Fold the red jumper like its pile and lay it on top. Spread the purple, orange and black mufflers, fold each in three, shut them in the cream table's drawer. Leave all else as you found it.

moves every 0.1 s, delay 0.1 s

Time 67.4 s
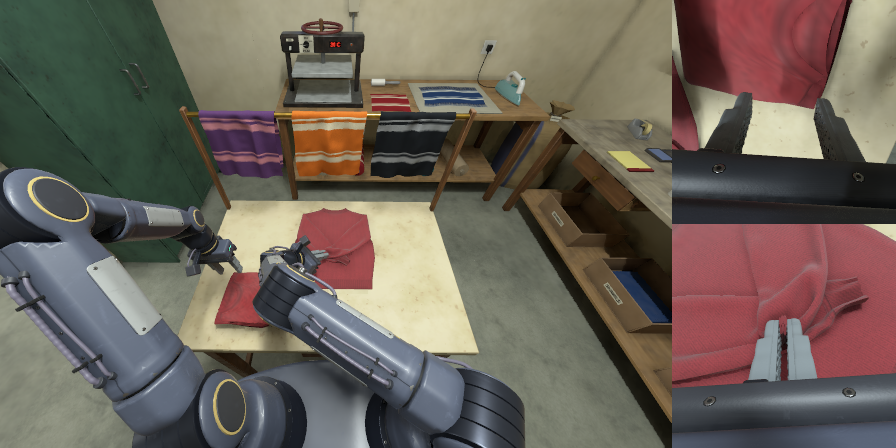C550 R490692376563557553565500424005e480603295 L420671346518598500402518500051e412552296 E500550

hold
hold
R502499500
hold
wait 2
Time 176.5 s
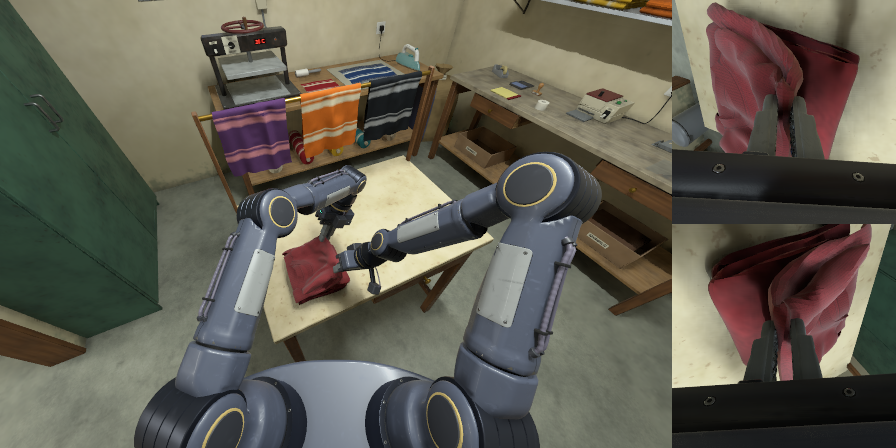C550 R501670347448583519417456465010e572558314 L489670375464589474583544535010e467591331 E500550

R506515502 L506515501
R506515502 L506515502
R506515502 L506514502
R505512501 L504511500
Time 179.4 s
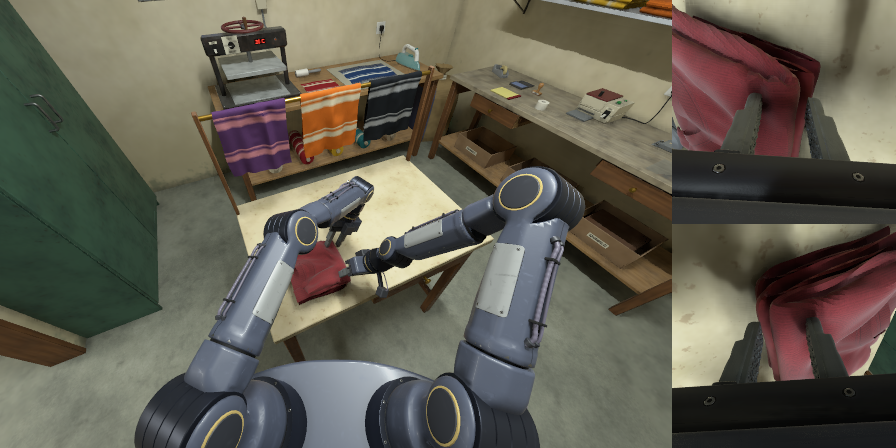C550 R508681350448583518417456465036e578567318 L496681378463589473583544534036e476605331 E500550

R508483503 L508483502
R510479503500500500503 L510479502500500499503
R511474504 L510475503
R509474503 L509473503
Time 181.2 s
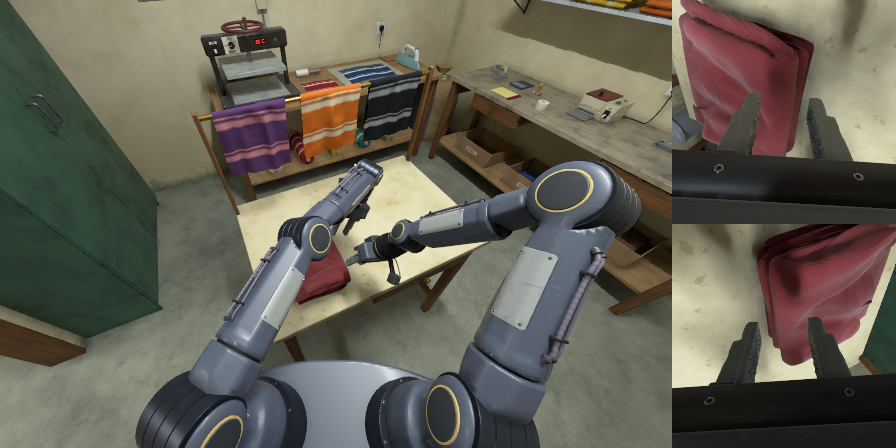C550 R513668353448583519417456465039e581558309 L501668380464590473582543536039e481603329 E500550

L483488493505489497500
L480487491506487496500
L478486491507486496500
L478485491507485495500
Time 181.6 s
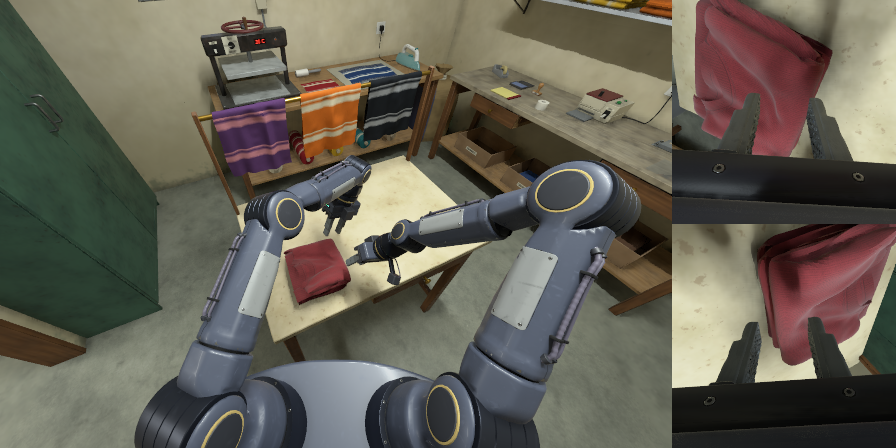C550 R513668353448583519417456465039e581558309 L493663377473593476576536555039e465585330 E500550

L478487491507485495500e462470494
L478487492507486496500e464474492
L478488493507486496500
L476488493507485496500
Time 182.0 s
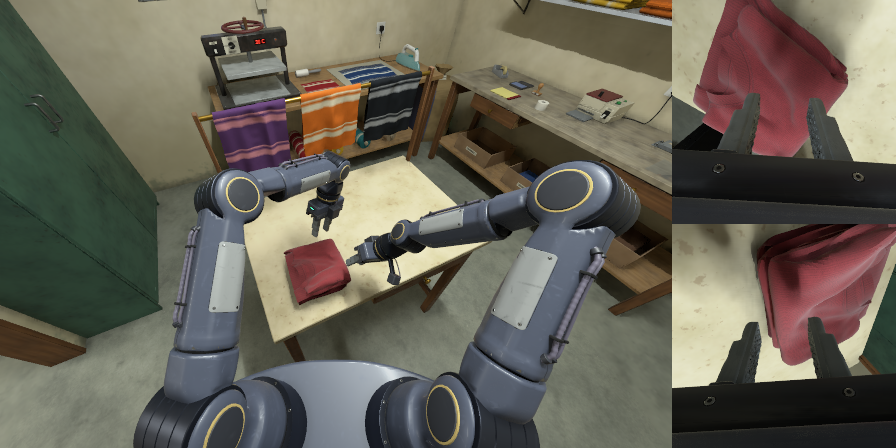C550 R513668353448583519417456465039e582558310 L484658374484597482564524573039e450573326 E500550

L476490492506486496500
L476490492506486496500
L476491493506486497500
L476491494507485497500
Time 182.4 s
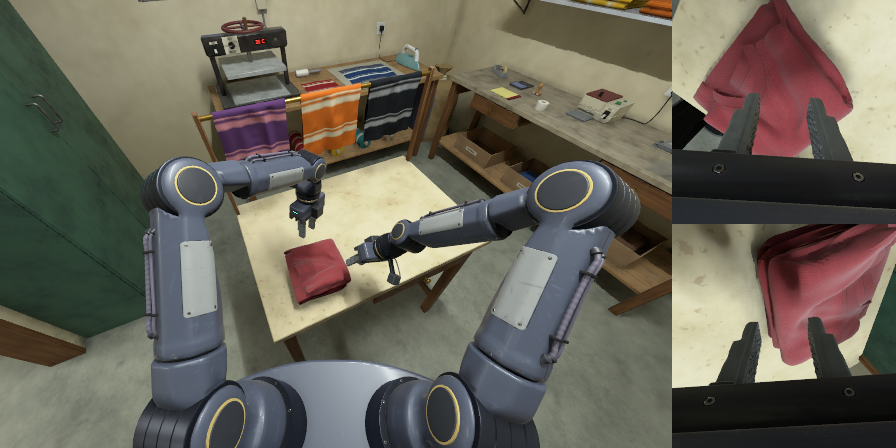C550 R513668353448583519417456465039e582558310 L476654372492599488550515585039e441565321 E500550

L474492494507485496500
L474493493507485496500
L474495493506485496500
L475496493505485496500
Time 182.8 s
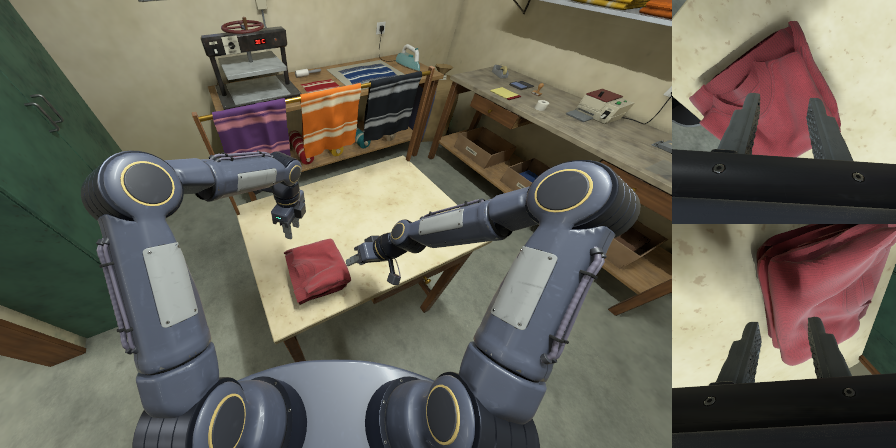C550 R513668353448583519417456465039e582558310 L463651369499600498527502596039e429556310 E500550

L475496493503485496500
L473496493501485496500
L473496494500484496500
L472497494500484496500
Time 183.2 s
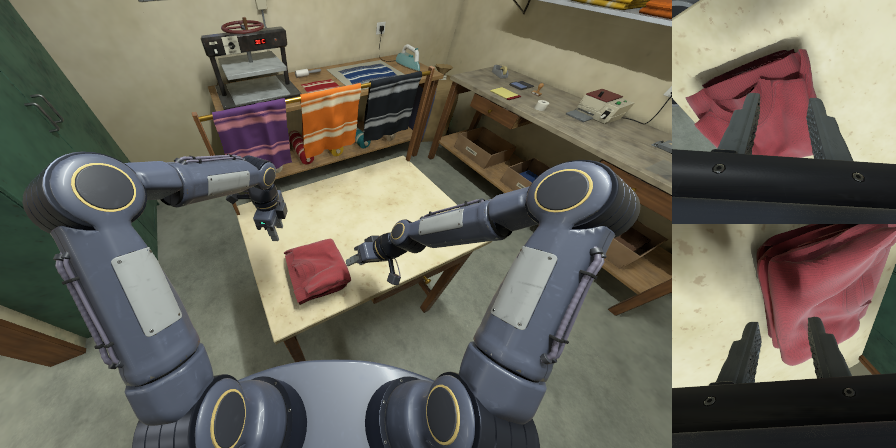C550 R513668353448583519417456465039e582558310 L452650367505600501504498600039e422552303 E500550

L472497494500484496500
L471497494500484496500
L470497494500484496500
L471498495501485496500
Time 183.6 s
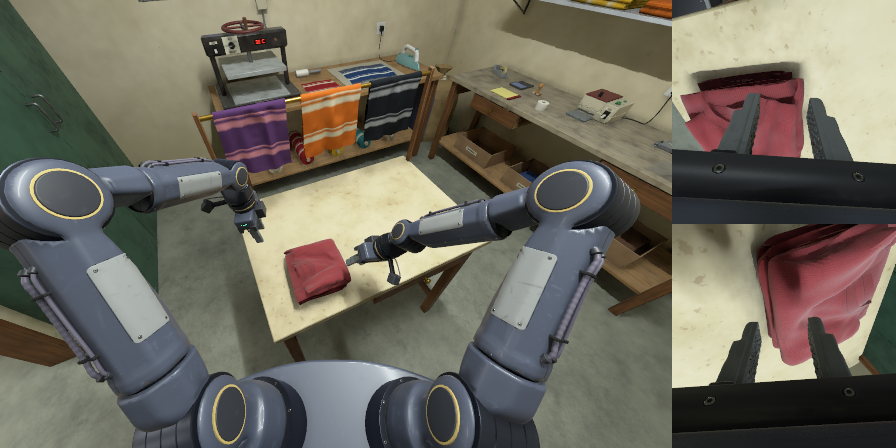C550 R513668353448583519417456465039e582558310 L440649364511599503481499598039e416550297 E500550

L470498495501484496500
L471498495500485496500
L477499496500488497500
L483499498500491498500
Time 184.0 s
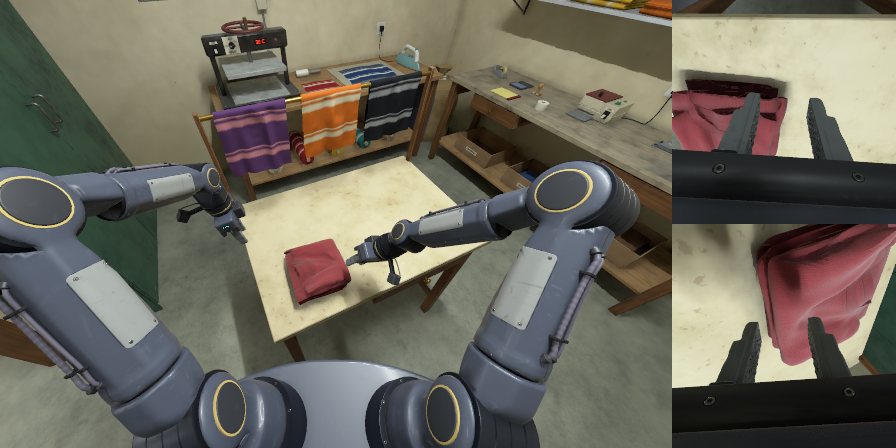C550 R513668353448583519417456465039e582558310 L428648363515599507460500592039e412549292 E500550

L492499498
hold
L501499499
hold
hold
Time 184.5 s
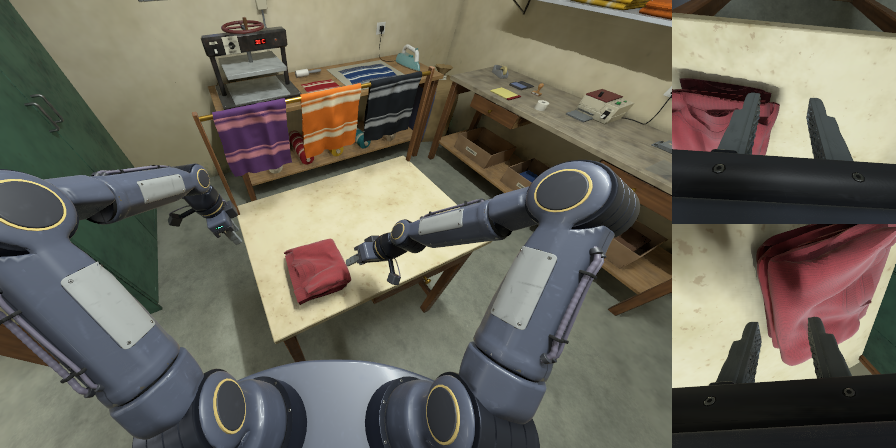C550 R513668353448583519417456465039e582558310 L426648363516598507457500590039e411549291 E500550

hold
L502499499
L502499500
hold
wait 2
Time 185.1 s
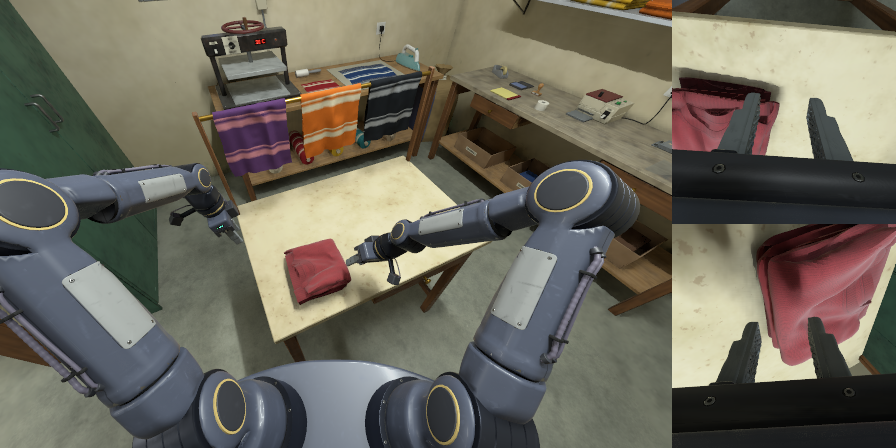C550 R513668353448583519417456465039e582558310 L426648363516598507457500590039e411550292 E500550

B501497504
B504490515
B508479530
B512469544
L503499499 B516460556
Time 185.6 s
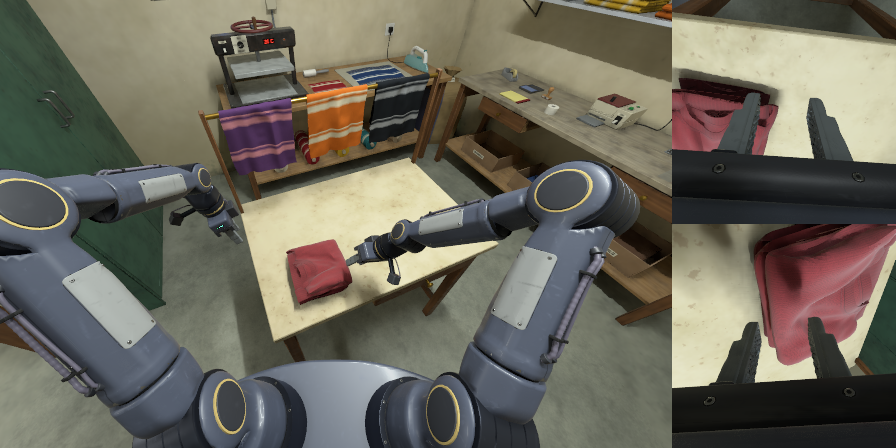C550 R514668353448583519417456465039e583559313 L427648363516598507457500590039e413550291 E500550

B519454565
B521450572
B520452570
B520453569
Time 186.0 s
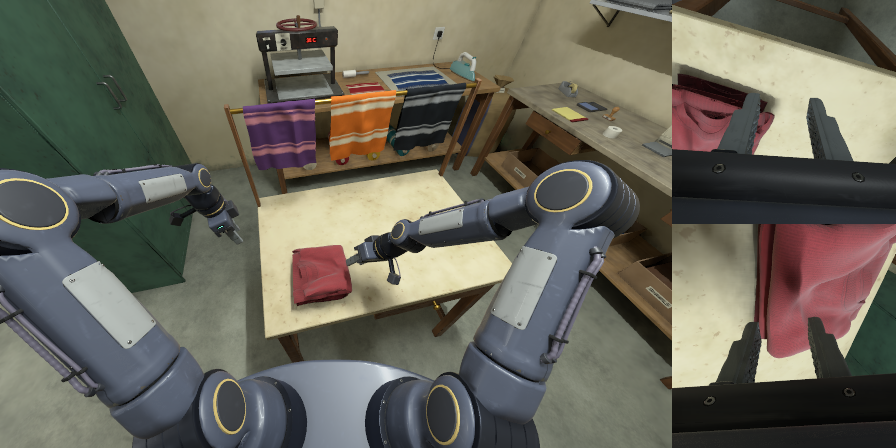C550 R513668353448583519417456465039e582558314 L427648363516598507457500590039e413550290 E500550

B517460559
B513468548
B509476535
B504488517
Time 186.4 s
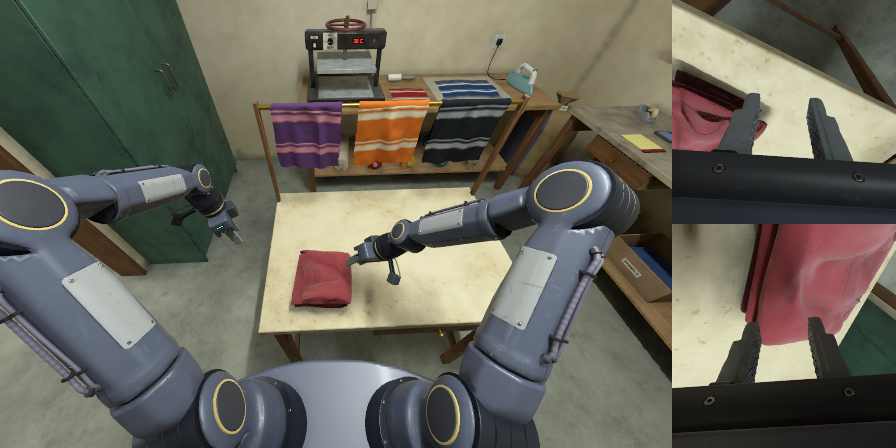C550 R513668353448583518417456465039e581558311 L426648363516599507457500590039e411549291 E500550

hold
hold
hold
hold
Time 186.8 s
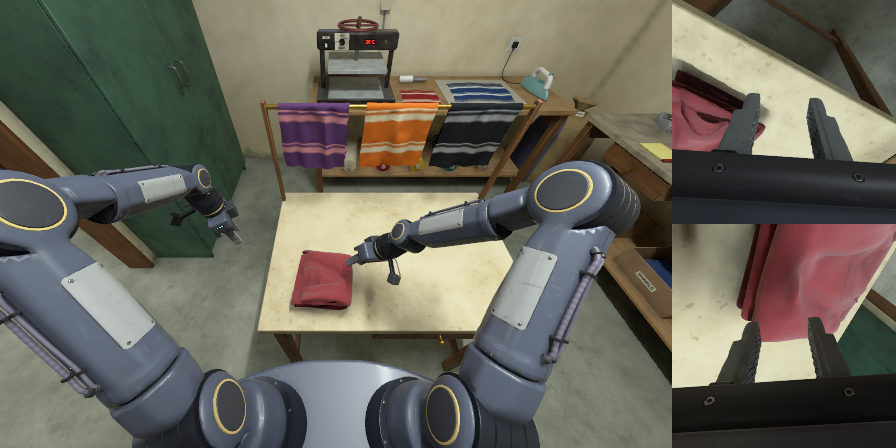C550 R514668353448583519417456465039e582558310 L427648363516598508457500590039e412549292 E500550

hold
hold
hold
R501499497499501499500 L507503502498502499500
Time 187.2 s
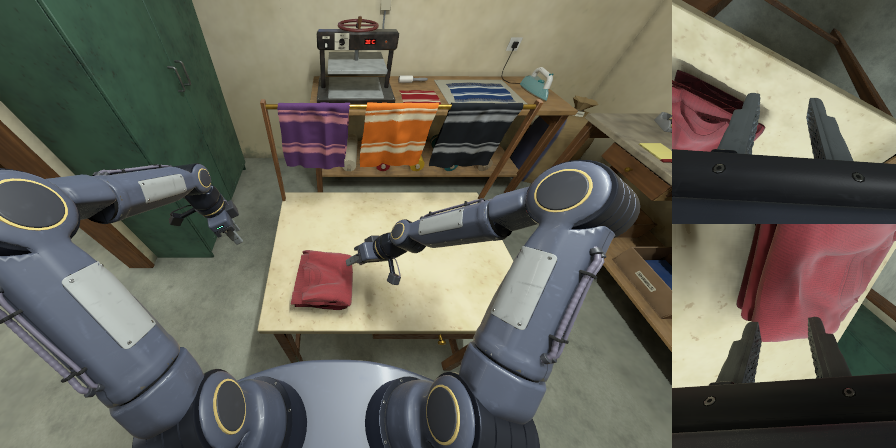C550 R513668353448583519417456465039e582558310 L427648363516598507457500590039e411549292 E500550

R503499495497502497500 L515507506496505499500
R504498494496504495500 L522512510494508498500
R505498492495505494503 L526515512493509498500
R506498491494505493500 L527518512493510498500
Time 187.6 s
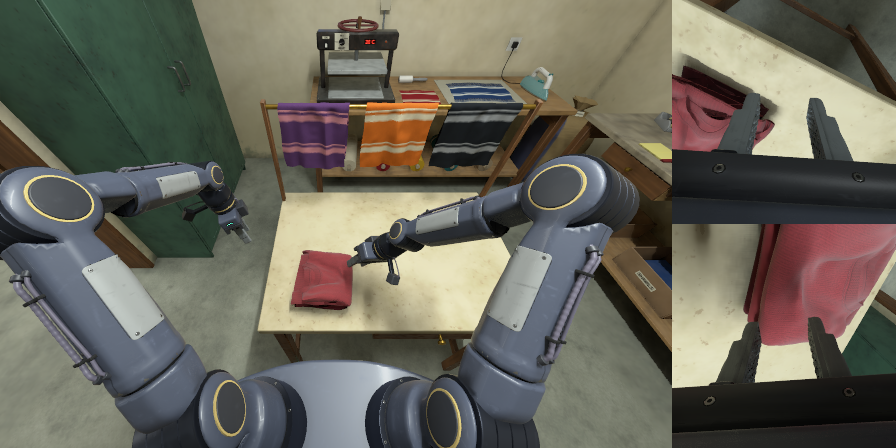C550 R515668351454587516413460472039e575554308 L435653367519598497466509594039e413556302 E500550

R506498491494505493505 L526519510492510497500
R505497491494505493500 L525520510492511497500
R505497491494505494507 L523521509492510497497
R506498491494505494500 L523521508493510498500
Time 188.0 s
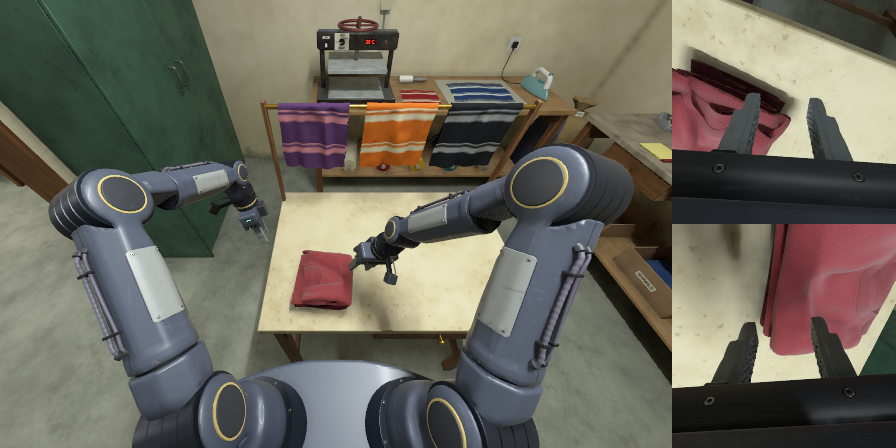C550 R517667347464593511408467482046e566548305 L445662372522596483482522596039e417568315 E500550

R506498491494505493500 L522522507493510498500
R506497491494505493500 L521523506492510497500
R505497491494505493503 L519524505492509497500
R505498490494505493500 L519526504490506498500
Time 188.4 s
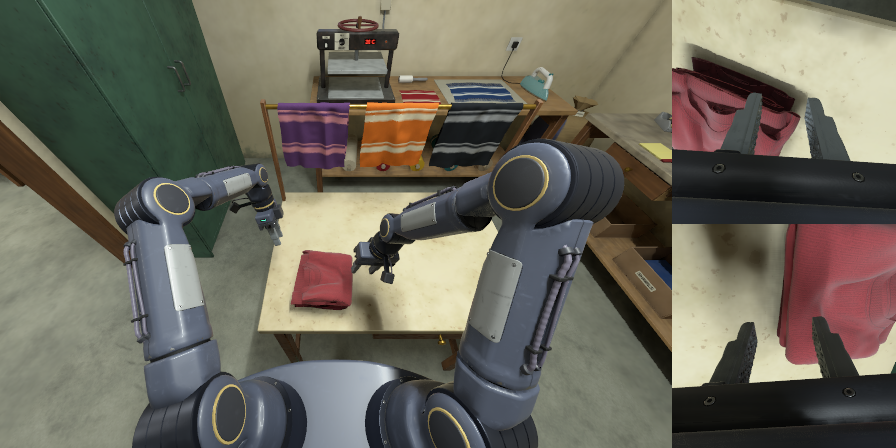C550 R520666344474596505404475491049e558545302 L454672375522592468497533594036e424582326 E500550

R505498490495505493500 L517525503489503500500
R505498492496504495500 L513521501490501500500
R504498494497503497500 L509515500494500500500
R502499497498502498500 L504508499
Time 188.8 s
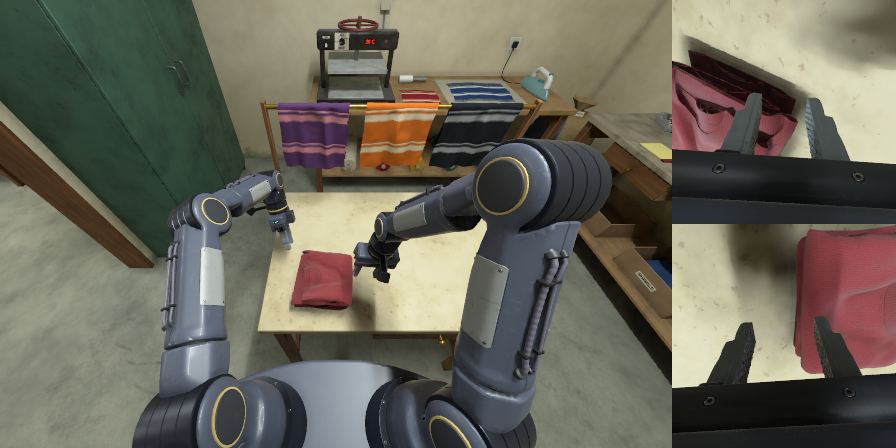C550 R522666341482598501402482499049e553543300 L460681376522587455500546589036e432597332 E500550

R500500498499500499500 L502502499499500500500
hold
hold
hold
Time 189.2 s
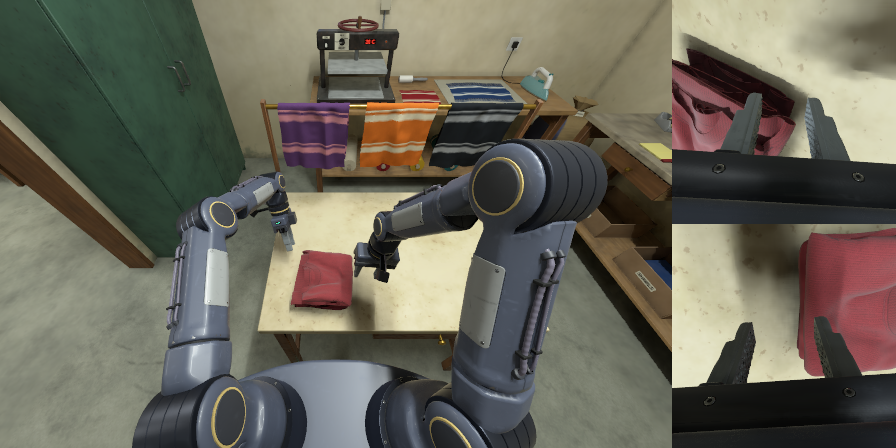C550 R522666340483598500402483499049e552543301 L460682376522586454500547588036e433599333 E500550

R500499499
hold
R501499499
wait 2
L500499499
hold
L501500499
L503503499
L505507499500500501497
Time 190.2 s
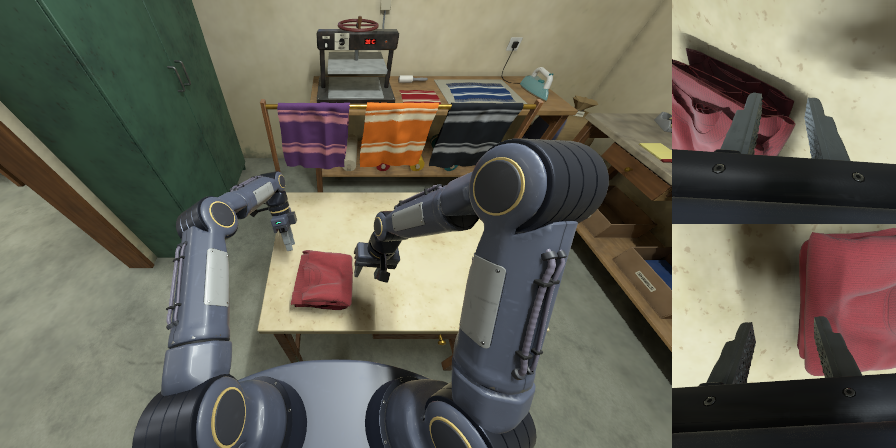C550 R522666340483598500402483499049e552543301 L460682376522586454500547588036e433599333 E500550

L507510498
L509510497
L509508497
L510506498500500500497
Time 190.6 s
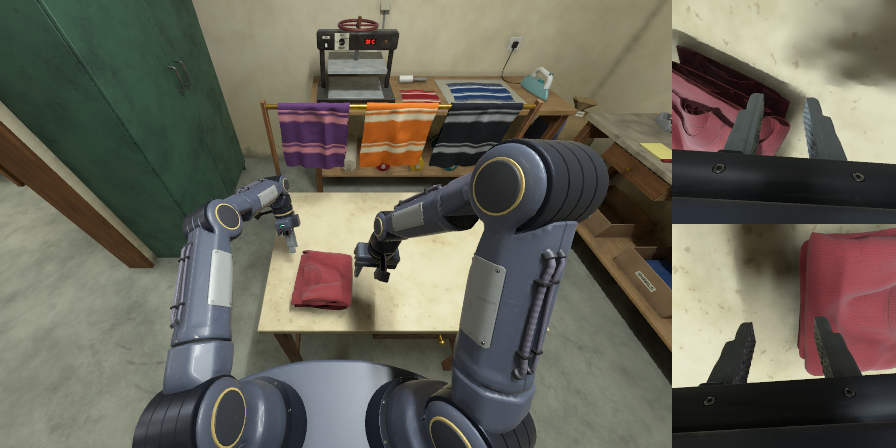C550 R522666340483598500402483499049e552543300 L463686376521586454499547588033e436602334 E500550

L511505498
L512504498
L514503498
L512502498
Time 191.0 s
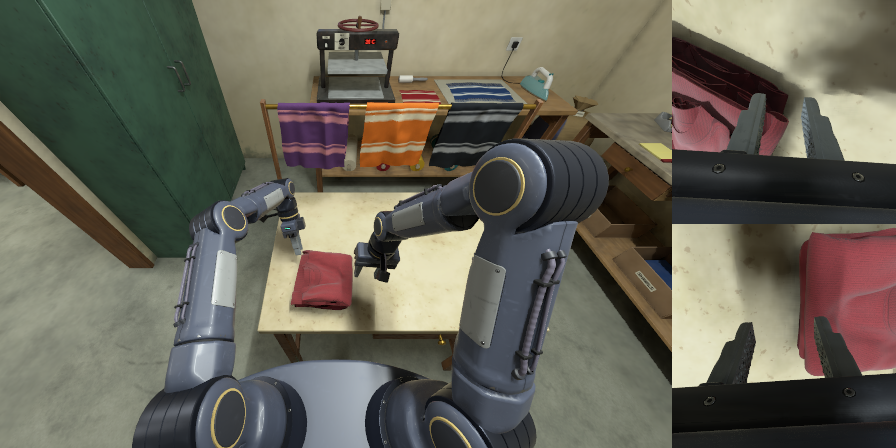C550 R522666340483598500402483499049e552543301 L468689376521586454499547588030e439604335 E500550

L509501498
L506500498
hold
hold
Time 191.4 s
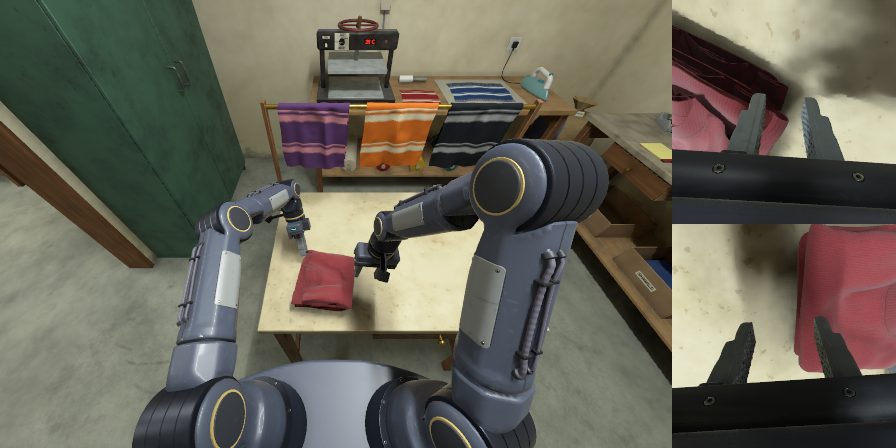C550 R522666340483598500402483499049e552543301 L471689376521586454499547588030e440604335 E500550

L501500499501500499492
hold
hold
hold
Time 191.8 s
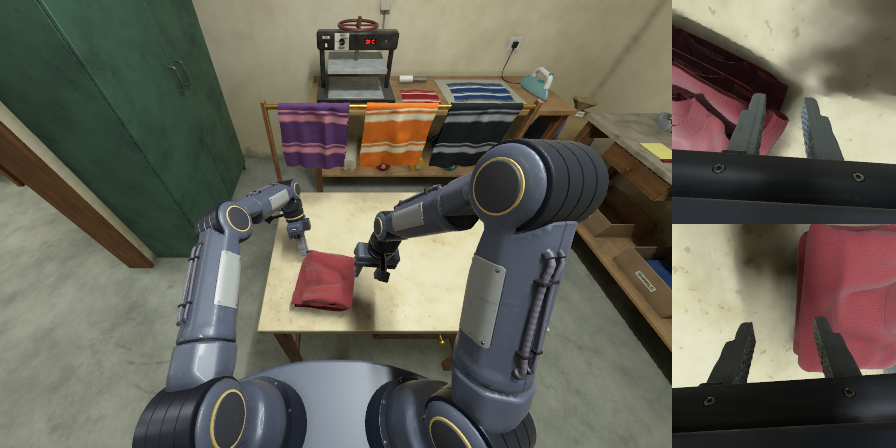C550 R522666340483598500402483499049e552543301 L472689376521586454500547588022e440604335 E500550

hold
L500499499500499501492
hold
L500498499500500500500
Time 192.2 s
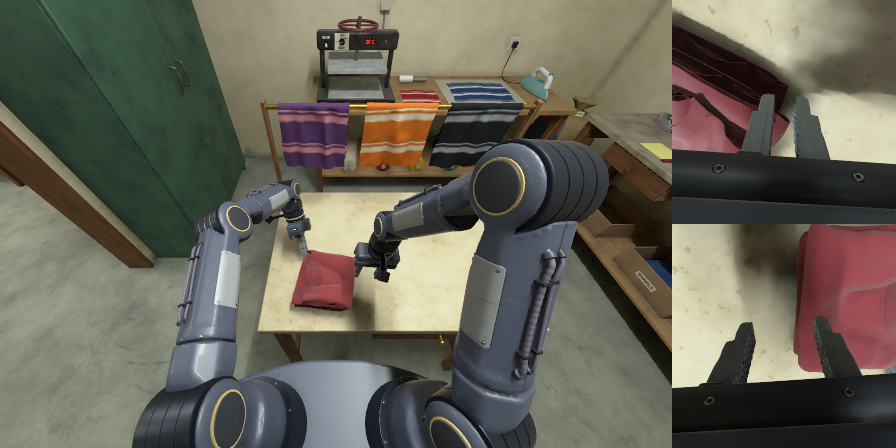C550 R522666340483598500402483499049e552543301 L472689376521586454499547588014e440603335 E500550

hold
L500499499500500500486
hold
L500499498
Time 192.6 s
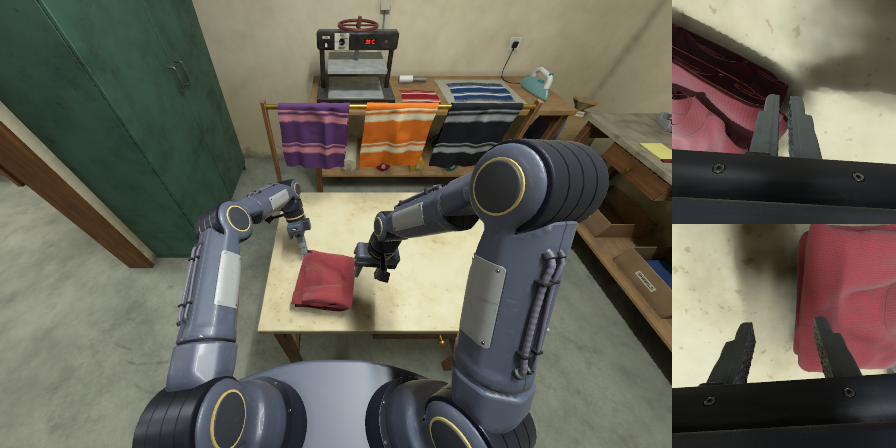C550 R522666340483598500402483499049e552543301 L472689376521586454499547588001e440604335 E500550

hold
hold
hold
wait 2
L500497499505500500500
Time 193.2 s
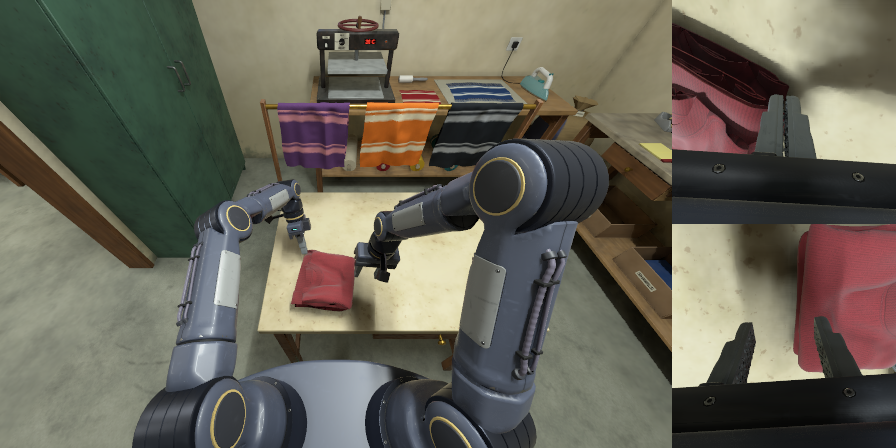C550 R522666340483598500402483499049e552543301 L472689375521586454499547588001e440603335 E500550

L500495499510500500500
L499492498512500500500
L499491497512500500500
L500491496512500500500
